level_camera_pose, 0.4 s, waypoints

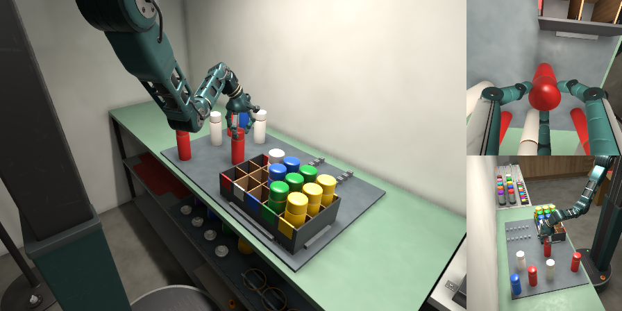R 20 469 954, 0 100 0, -97 0 -24, 48, tips 0 -31 152, 28 16 152, -28 16 152. Base. Camera 632, 0 52 85, 100 0 0
R505617489500600500403500476048t500500500i500500500m500500500 B500500500

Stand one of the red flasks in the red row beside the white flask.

R507603486500600500403500476033t500515495i483490493m517490493
